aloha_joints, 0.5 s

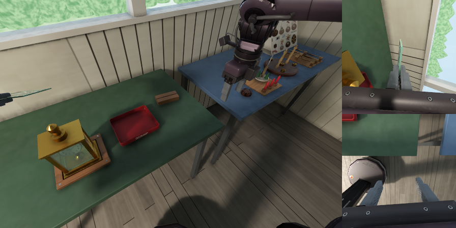R joints 143 38 -138 96 -77 38 106, 497 -277 272, 0 1 -100, 49 -87 -1, 70. L joints 148 107 -118 133 -66 -24 24, 495 389 333, 88 7 -47, 47 3 88, 2. Torso joints 692. Base. Head -8 48. Camera 129 -15 603, 67 -9 -74, -14 -99 0
[2.580, 1.873, -2.060, 2.329, -1.160, -0.419, 0.411, 0.02, 2.501, 0.669, -2.407, 1.681, -1.336, 0.662, 1.845, 0.64, 0.692, 0.000, 0.000, 0.000, -0.142, 0.829]

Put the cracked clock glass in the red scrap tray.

[2.580, 1.886, -2.056, 2.335, -1.157, -0.419, 0.404, 0.03, 2.505, 0.670, -2.406, 1.686, -1.339, 0.661, 1.847, 0.64, 0.692, 0.001, 0.001, 0.002, -0.140, 0.830]
